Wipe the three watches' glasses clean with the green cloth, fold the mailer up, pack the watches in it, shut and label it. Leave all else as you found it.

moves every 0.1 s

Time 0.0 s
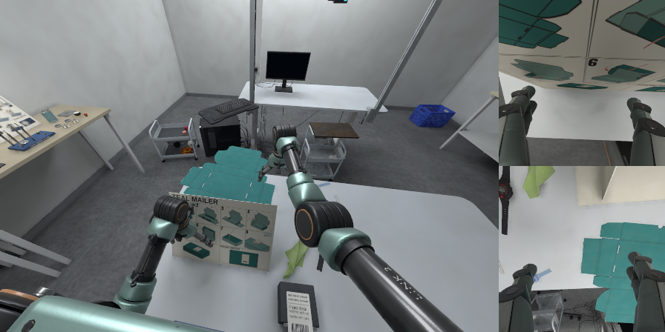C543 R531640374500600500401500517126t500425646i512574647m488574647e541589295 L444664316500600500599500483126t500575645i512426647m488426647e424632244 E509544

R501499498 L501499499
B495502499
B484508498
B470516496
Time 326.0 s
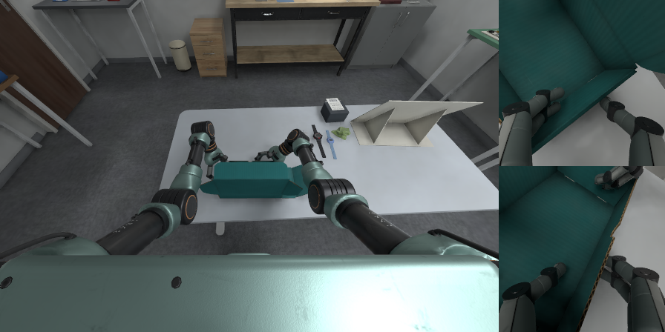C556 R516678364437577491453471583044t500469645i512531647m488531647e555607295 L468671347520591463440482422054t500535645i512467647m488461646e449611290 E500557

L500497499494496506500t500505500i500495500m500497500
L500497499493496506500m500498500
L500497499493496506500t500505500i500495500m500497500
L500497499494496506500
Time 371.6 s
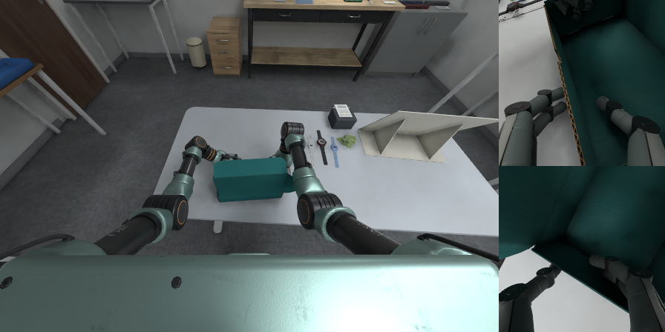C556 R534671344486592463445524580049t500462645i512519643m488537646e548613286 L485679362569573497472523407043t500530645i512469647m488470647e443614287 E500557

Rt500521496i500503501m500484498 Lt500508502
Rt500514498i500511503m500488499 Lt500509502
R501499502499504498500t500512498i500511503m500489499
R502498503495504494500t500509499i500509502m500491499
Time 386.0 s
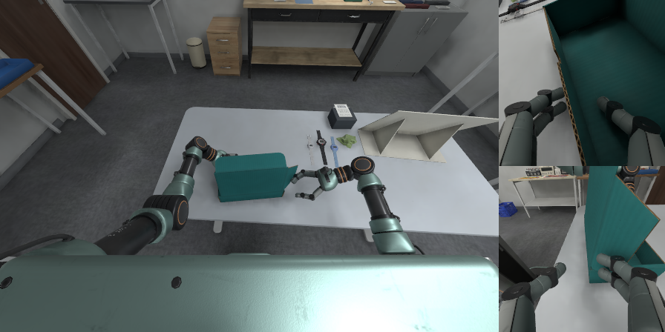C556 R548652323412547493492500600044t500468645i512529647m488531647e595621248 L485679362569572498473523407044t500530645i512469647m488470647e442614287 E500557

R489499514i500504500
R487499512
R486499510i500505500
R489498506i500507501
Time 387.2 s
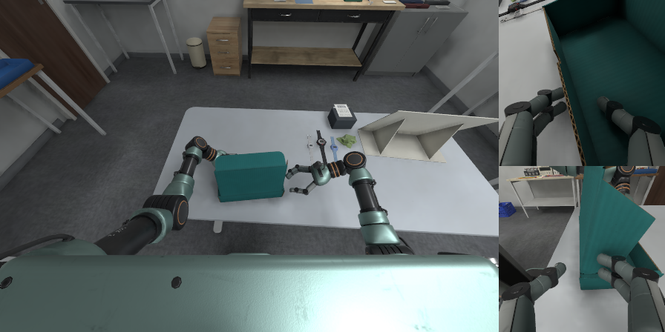C556 R543652328412547493492500600044t500468645i512529646m488531647e589622253 L485679362569572498473523407044t500530645i512469647m488470647e442614287 E500557

Ri500511502
Ri500511502
hold
hold
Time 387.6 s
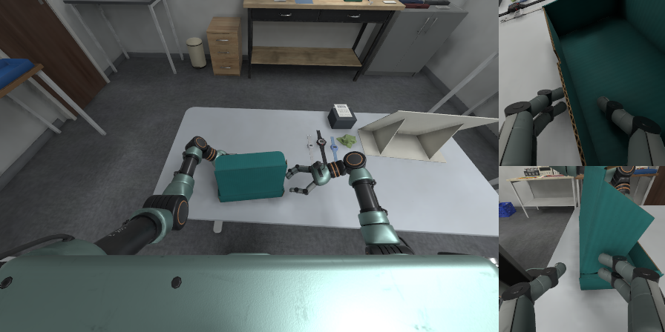C556 R543652328412547493492500600046t500468645i512532647m488531647e589622253 L485679362569572498473523407044t500530645i512469647m488470647e442614287 E500557

hold
hold
hold
Ri500507501
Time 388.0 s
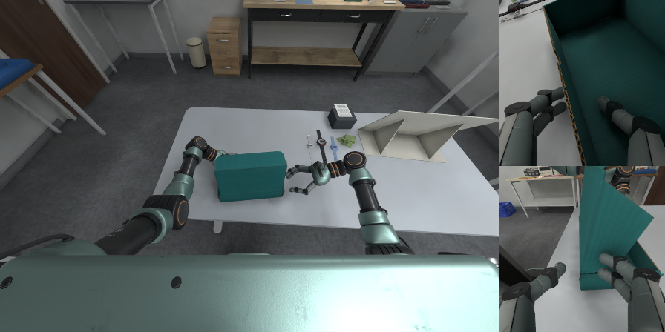C556 R543652328412547493492500600046t500468645i512533647m488531647e589622253 L485679362569572498473523407044t500530645i512469647m488470647e442614287 E500557

R496498503
R494498509
R490497512i500506500
R486498509i500505500
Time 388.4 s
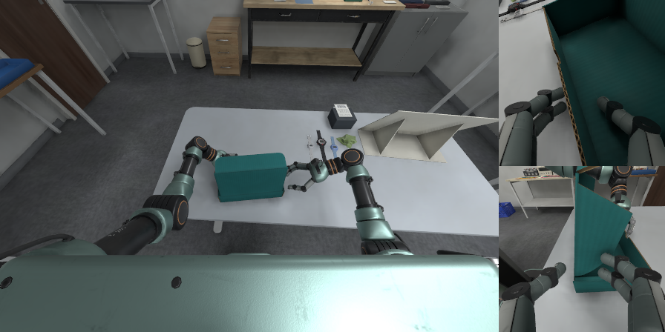C556 R541652332412547493492500600048t500468645i512536647m488531647e587622256 L485679362569572498473523407044t500530645i512469647m488470647e442614287 E500557

R484499503t500501500i500498499m500498499
R484500499t500507499i500492499m500494499
R485500497t500515496i500485497m500488497
R486500497t500525492i500478495m500480495
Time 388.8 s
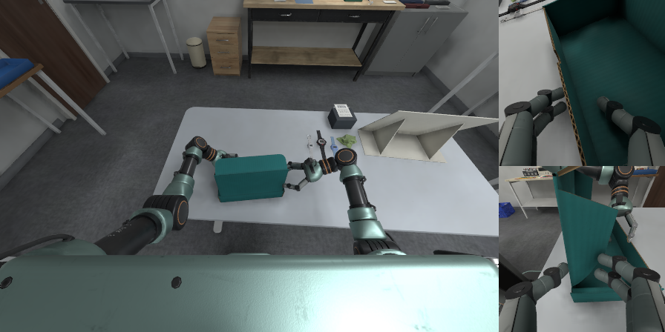C556 R536652331412547493492500600032t500476643i512528646m488523645e583624256 L485679362569572498473523407044t500530645i512469647m488470647e442614287 E500557

R486499496t500530486i500473491m500477492
R486498496t500522490i500481494m500486495
R486499495t500517494i500482495m500488497
R487499494t500506501i500490499m500496501
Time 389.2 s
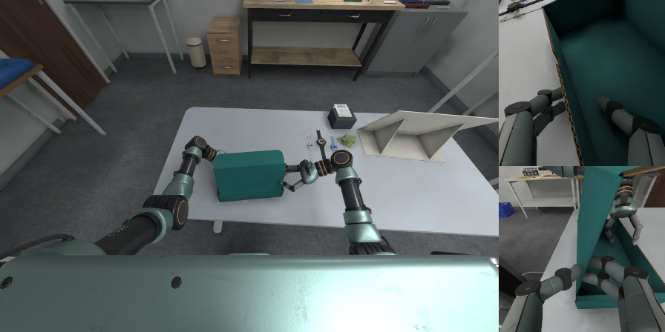C556 R532652329412548493492500600000t500493638i512513642m488507640e580625255 L485679362569573498472523407044t500531645i512469647m488470647e442614287 E500557

R488499494t500506501i500491499m500494500
R489498495
R490498495t500511496i500491497m500494498 Lt500510502
R492499495t500511496i500492497
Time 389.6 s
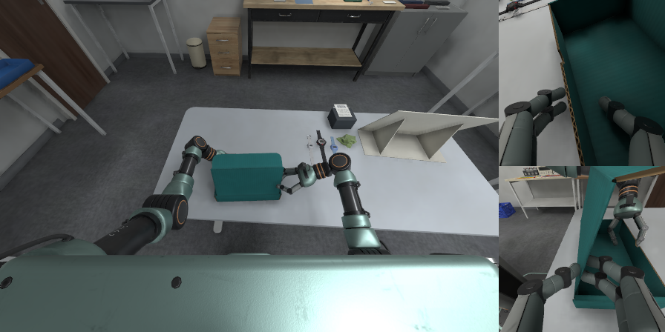C556 R530652326412548493492501600000t500491641i512511644m488505641e579626252 L484678362568573497472523407046t500533645i512469647m488470647e442614287 E500557

R494499496t500515493i500488496m500491496 Lt500508502
R495499497
R496499497t500516493i500487495m500490495 Lt500507502
R496499497m500489495 Lt500506502
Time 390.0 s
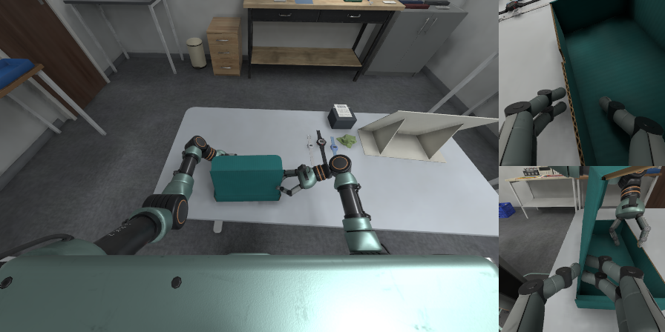C556 R529652325412547493492500600000t500492641i512511644m488505642e579626250 L484679362568573497472522407046t500533645i512469647m488470647e442614288 E500557

R496499497t500515493i500488495
R496499498t500514494i500489496 Lt500505502
Rt500513495i500490497m500489495
Rt500512495i500491497m500490495 Lt500504502
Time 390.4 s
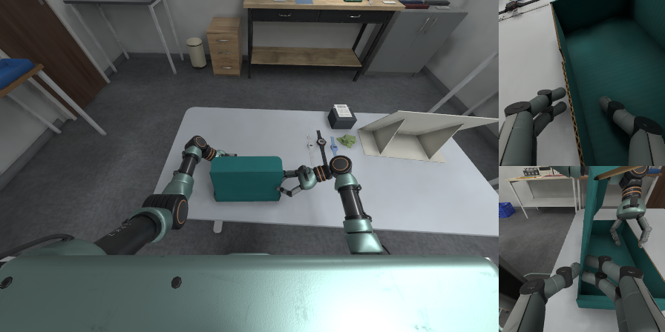C556 R529652324412547493492500600000t500492642i512511644m488505642e579627249 L484679362568573497472522407046t500533645i512469647m488470647e442614288 E500557

R498499501t500506498i500495499m500495498
R499499504t500500499i500500499m500499500
R500498506t500499500i500501500m500501500 Lt500504502
R502498507t500498500i500503500m500503500 Lt500504502
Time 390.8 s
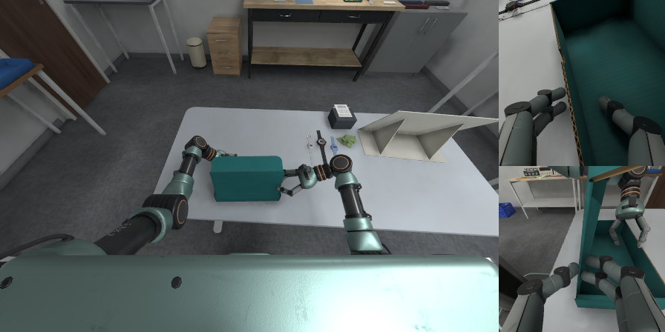C556 R530651325412547493492500600005t500488643i512513645m488506642e580626250 L485679362568573497472522407045t500532645i512469647m488470647e442614288 E500557

R503497508t500498499i500503500m500504500 Lt500503502
R504497508t500493500i500508500m500511502
R508497508t500486501i500515501m500516503
R517496508t500485501i500516501m500515503
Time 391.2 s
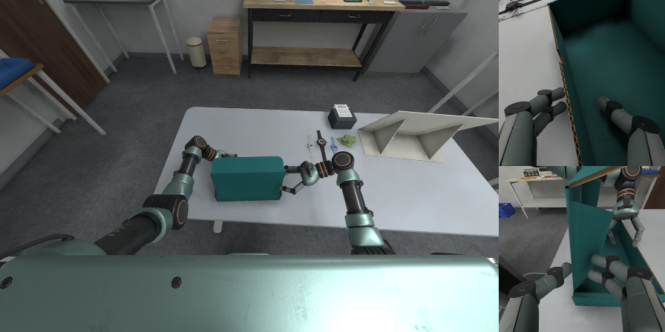C556 R532651327412547493492500600023t500478644i512521645m488516644e581626253 L485679362568573497472522407044t500531646i512469647m488470647e443614287 E500557

R525496508t500487501i500514501m500511502
R528496508t500493501i500503501m500506501
R527495509t500501501i500497501m500504501
R526495508
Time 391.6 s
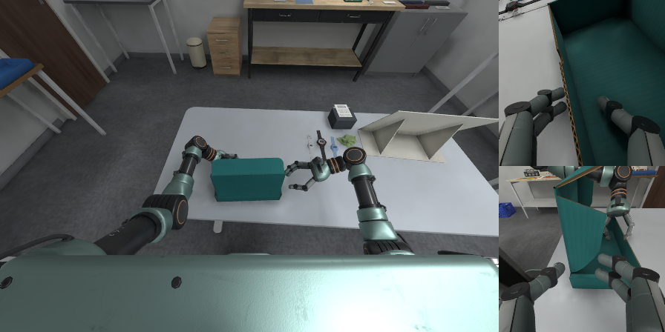C556 R544648331412547493492500600043t500468645i512530647m488527646e589622256 L485679362568573497472522407044t500531646i512469647m488470647e442614287 E500557

R521496506t500504500i500497500 Lt500505501
R511498503
hold
hold
